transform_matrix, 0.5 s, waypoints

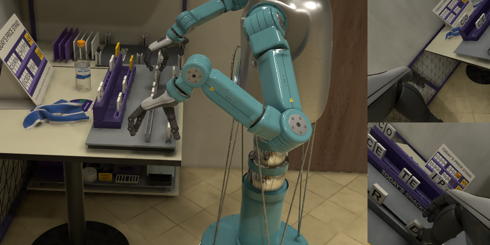R 496 -239 882, 6 1 -100, 98 21 6, 23, tips 15 28 124, 24 66 126, 6 66 125. L 304 464 974, 0 0 -100, -100 0 0, 96, tips 15 12 123, 21 -106 124, 4 -106 125. Base. Camera 1 1589 1599, 18 -87 -45, -97 -22 4
right matrix: -0.208 0.977 0.056 0.496 0.978 0.208 0.009 -0.239 -0.003 0.057 -0.998 0.882; gripper: 0.023; thumb: 0.015 0.028 0.124; index: 0.024 0.066 0.126; middle: 0.006 0.066 0.125
left matrix: 0.000 -1.000 0.000 0.304 -1.000 0.000 0.000 0.464 0.000 0.000 -1.000 0.974; gripper: 0.096; thumb: 0.015 0.012 0.123; index: 0.021 -0.106 0.124; middle: 0.004 -0.106 0.125
base: 0.000 0.000 0.000

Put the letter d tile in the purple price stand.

right matrix: -0.208 0.977 0.053 0.496 0.978 0.207 0.008 -0.240 -0.004 0.054 -0.999 0.861; gripper: 0.013; thumb: 0.015 0.033 0.124; index: 0.024 0.060 0.126; middle: 0.006 0.061 0.125
left matrix: 0.000 -1.000 0.000 0.305 -1.000 0.000 0.000 0.464 0.000 0.000 -1.000 0.974
